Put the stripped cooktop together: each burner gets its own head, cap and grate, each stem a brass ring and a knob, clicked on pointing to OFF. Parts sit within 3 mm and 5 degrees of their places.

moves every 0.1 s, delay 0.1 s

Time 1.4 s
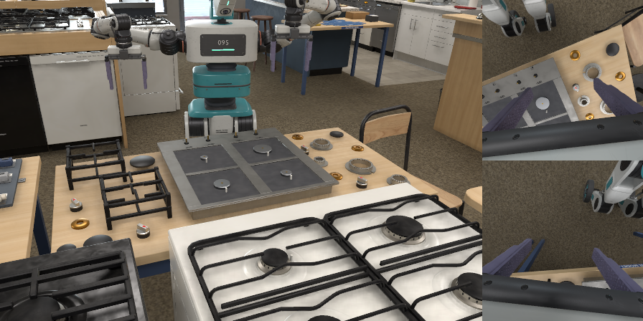C527 R378629675500600500599500514128e337577736 L546603662500600500599500514128e591550721

hold
B496500495
B486500481
L499499501 B474501464
R498499503 B463502449
B456502440
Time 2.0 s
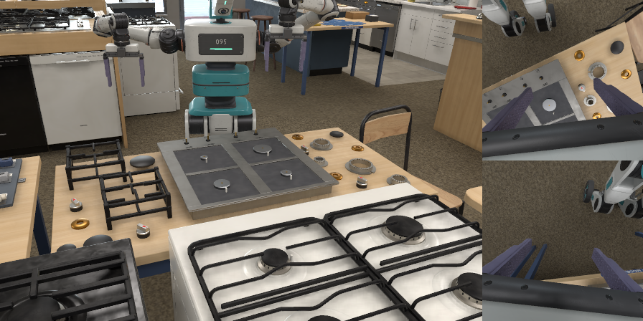C527 R371629690500600501600500506128e335577749 L538604664500600500600500506128e588550720

L500500500 B454502438
R500500501 L499500500 B458502442
B465502452
R501500499 L501501499 B476501466
R501500498 B489501484
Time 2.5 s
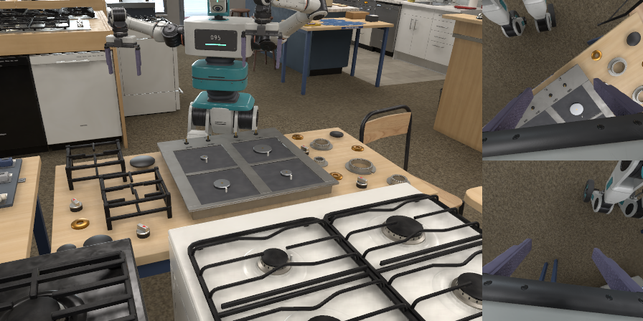C527 R359629735500600500599500485128e337576802 L516603675500600500599500485128e577549718

L501501498 B504500492
R500501497 B519500487
L500501498 B532499475
B544499464
B552498456
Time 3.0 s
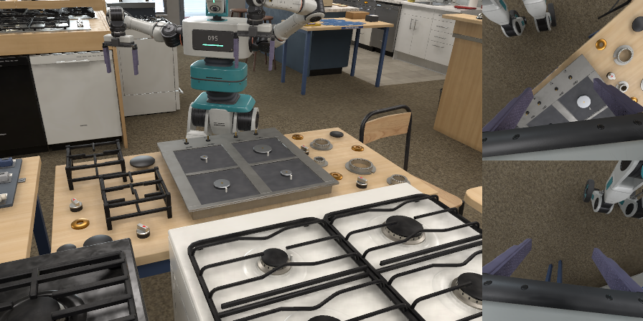C527 R354629735500600500598500478128e337577807 L507603665500600500598500478128e572550707

L499501498 B557497451
B559497449
R499500501 B558497450
R500500501 B553498455
B544498463
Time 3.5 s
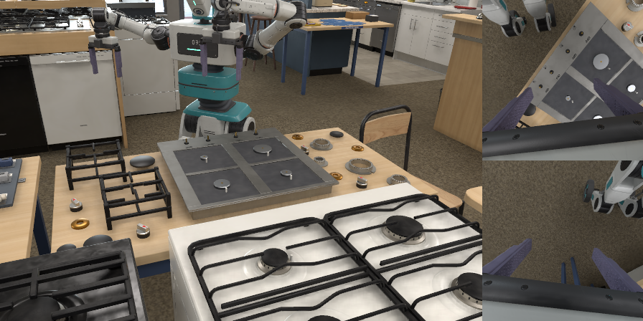C527 R338629727500600500592500460128e336577801 L475604629500600500592500460128e547550660

B532499472
L501499502 B519500483
R501499500 L502499502 B507500495
B501500507
B502500518
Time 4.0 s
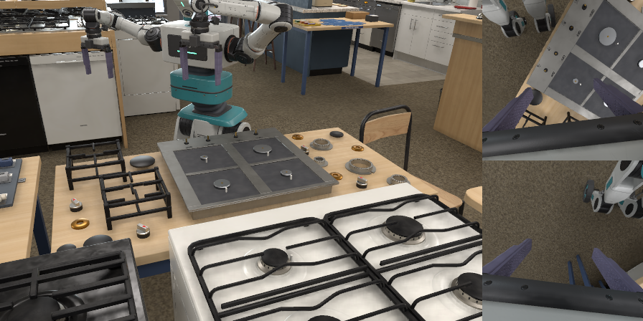C527 R332629724500600500589500454128e334577798 L462604617500600500589500454128e532550639

B506500529
L500501499 B509500539
B511501549
R501500499 L501499500 B513501557
B515501564
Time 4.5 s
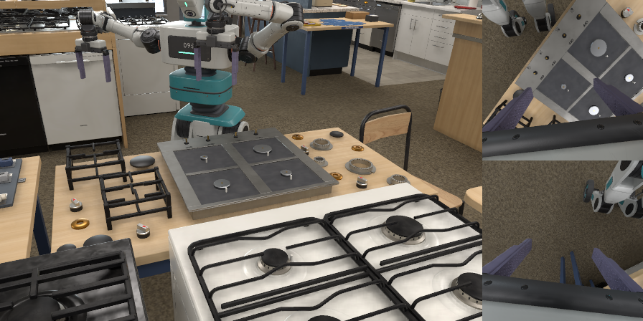C527 R333629703500600500594500467128e326577780 L477603616500600500594500467128e543550646

B515501569
L501501500 B516501574
B516501577
B517501578
L500500500 B517501577
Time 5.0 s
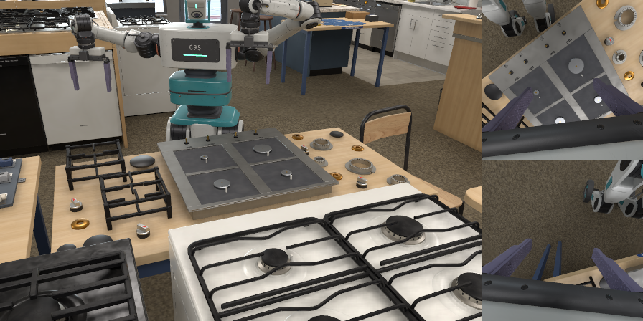C527 R345629663500600500600500494128e316577735 L507604619500600500600500494128e561550665

B516501575
B515501571
B514501566
B513501559
B511501551
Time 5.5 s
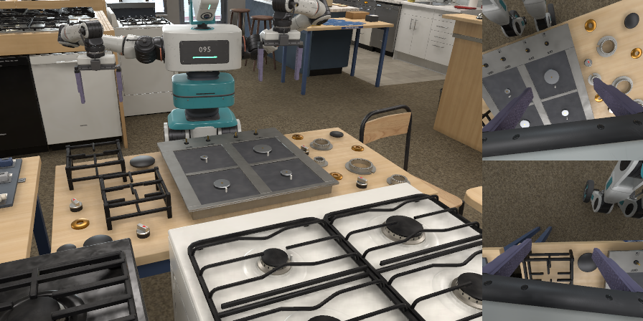C527 R366629627500600500598500521128e319577688 L534604629500600500598500522128e574550689

L499500500 B509500542
B507500533
R499500500 B505500522
R499500500 B502500511
R499500501 L499499499
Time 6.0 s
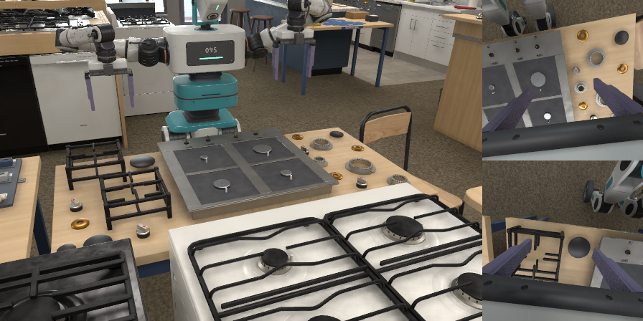C527 R379629613499600500594500534128e326577664 L546604636500600500594500534128e578550703

L499499499
hold
hold
hold
hold
L503500498500503500480
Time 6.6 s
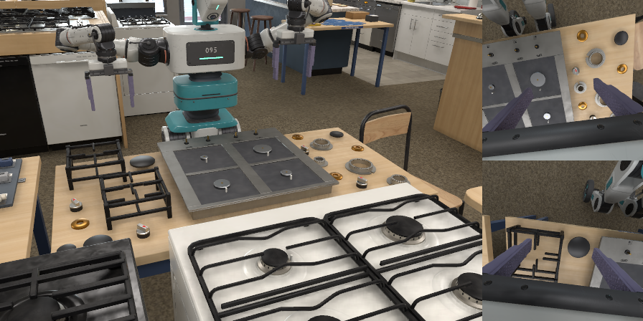C527 R379629613500600500594500534128e326577664 L546603636500600500594500534128e578550703

L508500496501508500500
L515503493501515500500
L521506490501521500500
L528512488502527500500
L533518485503532500500e504512490
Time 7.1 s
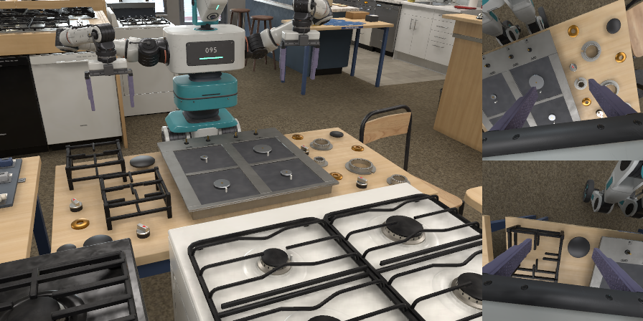C527 R379629613500600500594500534128e326577664 L552605633500600501599500513108e579553701

L535525484503534500500e503513489
L535531484502534499500e504516488
L535538483501534498500e505519488
L536544483501535498500e504519488
L536547483502535498500
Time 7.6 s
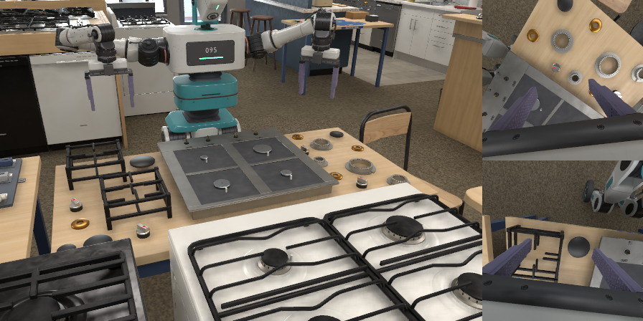C527 R379629613500600500594500534128e326577664 L570619625503600506588501453108e581561694

L536547483501535498500
L535547482500535497500
L536547482500534497500
L535547481500534497500e498519486
L535545481500535497500
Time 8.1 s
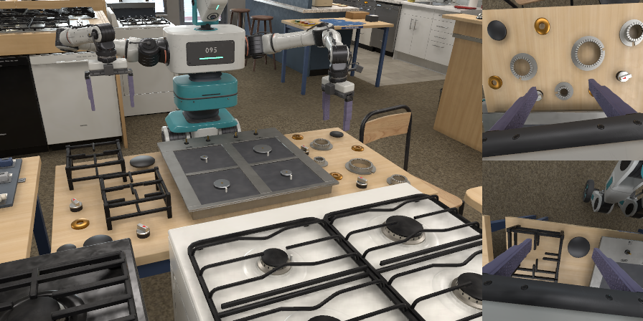C527 R379629613500600500594500534128e326577664 L590645615510599505541501409108e582574687

L535540481499535497500
L535535481499534497500
L531528483498530497500
L525522486498524497500
L517514489498517498500
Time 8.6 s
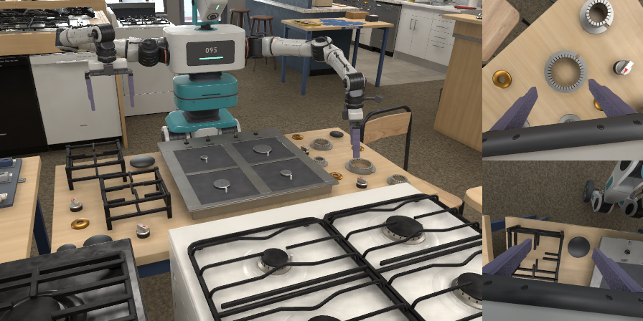C527 R379629613500600500594500534128e326577664 L609666606515599498480501402108e580586679

L510508493499511499500
L504503496499505499500
L501501498
hold
hold
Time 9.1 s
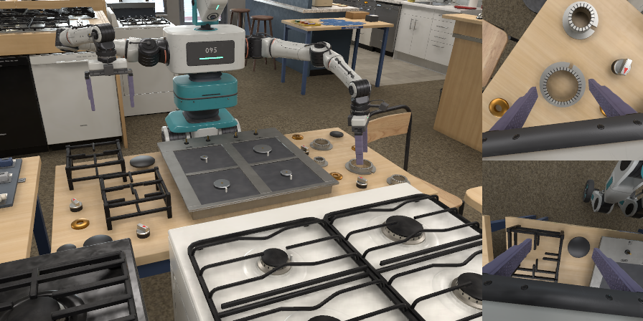C527 R379629613500600500594500534128e326577664 L614671603516598493462500407108e578590677

L500504501
L500509502
L499515502
L499519501
L500517500
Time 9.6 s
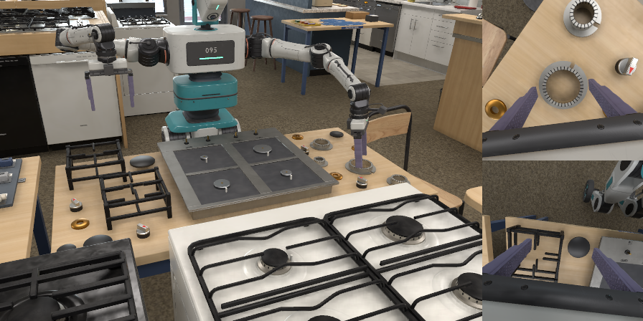C527 R379629613500600500594500534128e326577664 L614676604516598493462500407108e579591677

L500511500e498502496
L500505500
hold
hold
L500501500500500500460
L500500500500500500460
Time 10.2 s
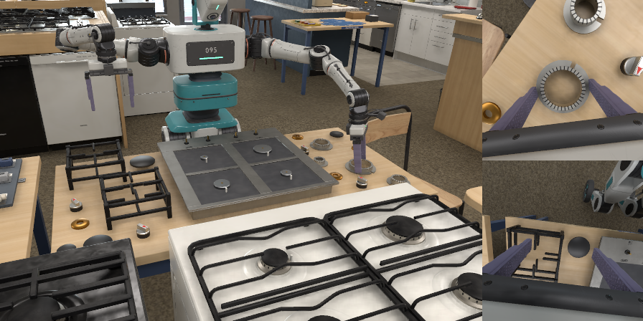C527 R379629613500600500594500534128e326577664 L614680604516598493462500407108e578593676

L500500499500500500460
L500500500500500500460
L500500500500500500490
L500500500500500500490
R502500499500498500488 L500498500500500500490
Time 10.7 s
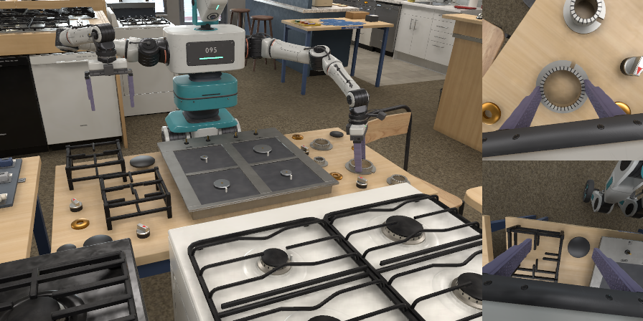C527 R379629613500600500594500534128e326577664 L614680604516598493462500407088e578593676

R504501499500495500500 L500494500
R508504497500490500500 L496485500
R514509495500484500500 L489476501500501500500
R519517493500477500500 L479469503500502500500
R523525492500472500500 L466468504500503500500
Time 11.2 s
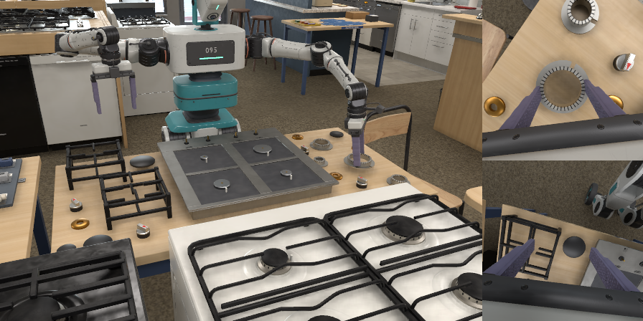C527 R384632612500600500586500552116e327581659 L610672604517598493461500408088e579590678

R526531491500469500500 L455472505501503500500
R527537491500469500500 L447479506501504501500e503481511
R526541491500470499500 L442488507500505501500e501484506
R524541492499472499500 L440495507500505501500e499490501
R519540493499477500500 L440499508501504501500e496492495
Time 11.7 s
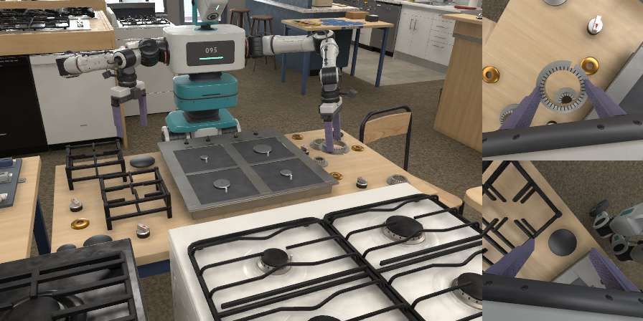C527 R398651607500600501543499590116e333597643 L583661607516598491454500411089e583579686

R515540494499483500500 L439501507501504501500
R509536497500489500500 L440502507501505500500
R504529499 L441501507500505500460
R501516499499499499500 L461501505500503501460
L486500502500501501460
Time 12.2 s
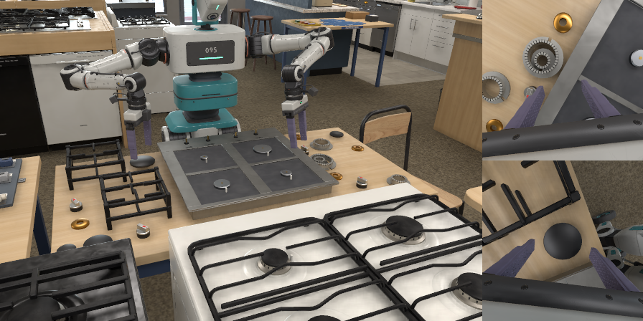C527 R403670605500600501521499598116e337608638 L551661611516598490447500415078e579576681

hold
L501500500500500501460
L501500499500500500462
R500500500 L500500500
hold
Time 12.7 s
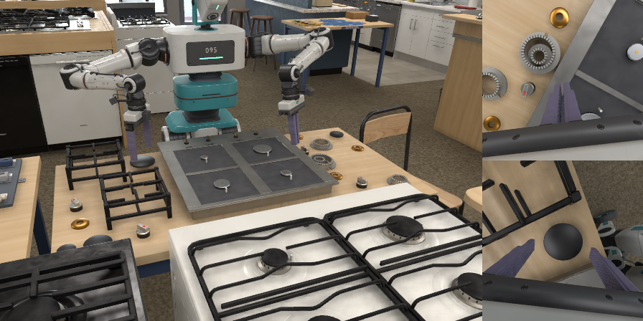C527 R403670605500600500521500598116e337607639 L550661611515598490447500415000e578576680

L501500500500500500540
L506500500501498501540
L513500500502495503540
L524500500503491505540
L534502499504488507540
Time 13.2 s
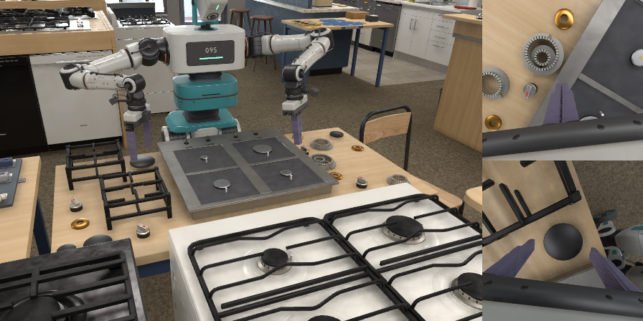C527 R403670605500600500521500598116e337607639 L554661611513599493452500413012e579576680

L540506499505485509540
L542510499505484510540
L535516499503487508540e501511498
L525519499502491505526
L514515499501495503500
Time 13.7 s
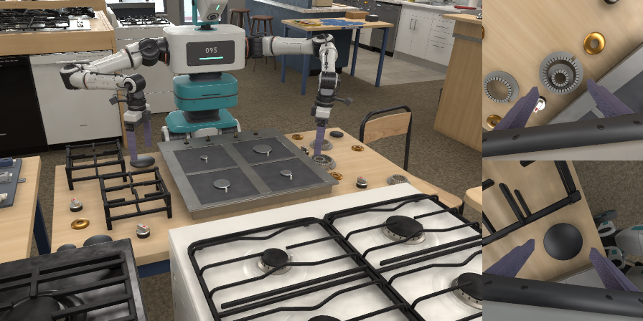C527 R403670605500600500521500598116e337607639 L573665611498600502474501404102e581582683

L506509499500498501500
hold
L500501500
hold
hold
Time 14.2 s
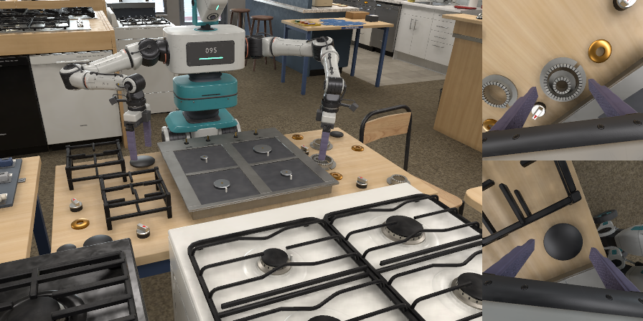C527 R403670605500600500521500598116e337607639 L577670610495600503478502402108e581585682

L499504500
L499509499499500500500
L499516500
L500520500
L500517500
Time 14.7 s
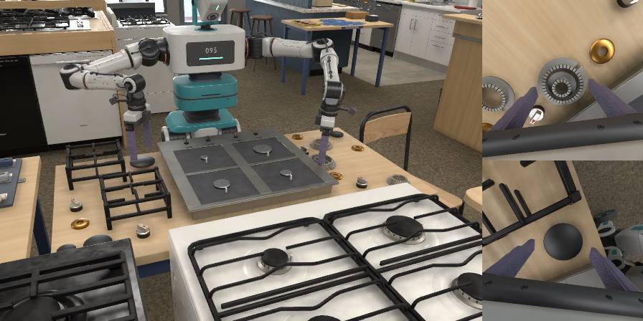C527 R403670605500600500521500598116e337607639 L577675610495600502478501402108e581587682

L500511500
L500505500
hold
hold
L501500500500500499460
L501500500500500499460
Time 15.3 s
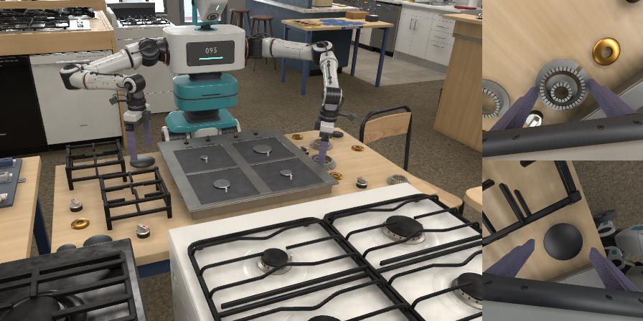C527 R403670605500600500521500598116e337607639 L577679610495600502478501402108e581590681

L500500500500500500460
hold
hold
L500500500500500500460
L500499500500500500490
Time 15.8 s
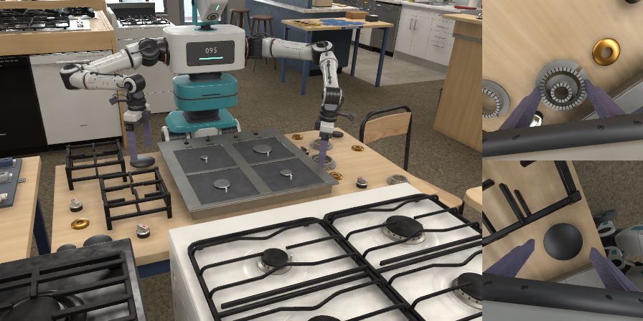C527 R403670605500600500521500598116e337607639 L577679610496600502478501402089e581590681

L500494500500500500490
L500486500500500500490
L500473500
L499464500e501482504
L494466500e500482503
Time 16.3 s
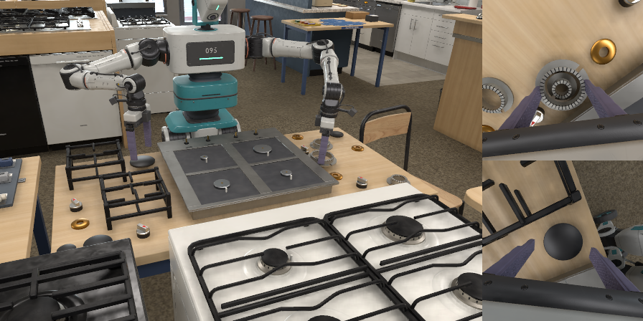C527 R403670605500600500521500598116e337607639 L577673610496600502478501402089e582587682

L487474501e500487503
L474485502500502500500e499491500
L462494503499503499500e498492498
L449499504500503499500
L441499504500504499500
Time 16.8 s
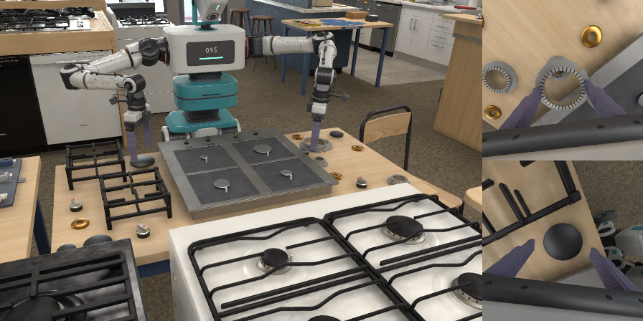C527 R403670605500600500521500598116e337607639 L566662611497600501476500403089e581580683

L438500505500504499500
L438500505499504500500e487494482
L441500505499504500500e484492480
L447499504500504500500e482495478
L458499503500503500500e484495482
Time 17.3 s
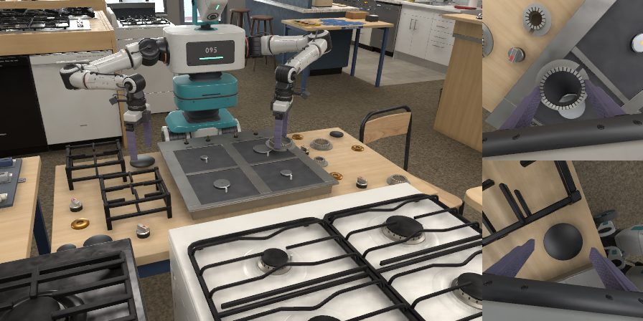C527 R403670605500600500521500598116e337607639 L533662614499600500469500405089e575577674

L470500502
L484503501
L494505501
L499504500500501500500
hold
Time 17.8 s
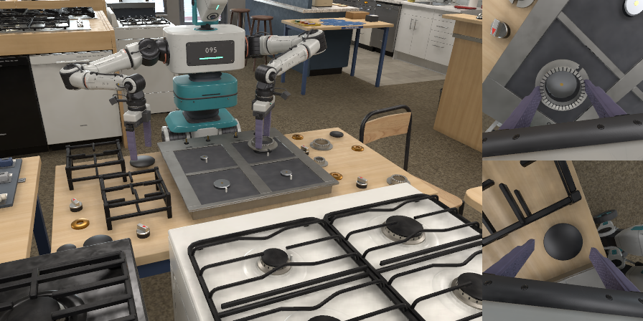C527 R403670605500600500521500598116e337607639 L519663615500600500467500406089e569576668

L500499500
hold
hold
hold
R500505501 L500502501
R501511501 L500505502499500500500
